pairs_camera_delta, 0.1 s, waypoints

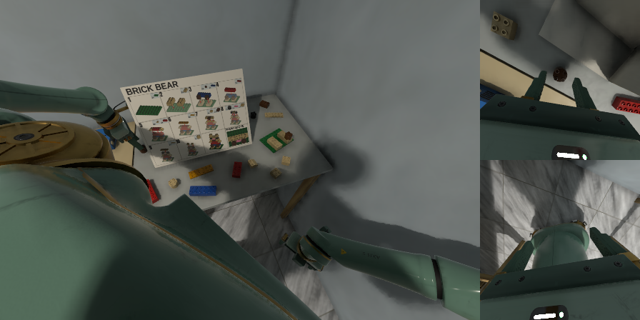R 205 342 587, 0 58 81, 77 52 -37, 110. L -426 -72 664, 13 49 86, 60 65 -46, 51. Base. Head 40 54. Camera 1313, 0 -58 -81

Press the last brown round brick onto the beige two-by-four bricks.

R: position x=+0 y=+0 z=+0 | L: position x=-1 y=-1 z=+0 | head pan=-0.8 tilt=+0.2
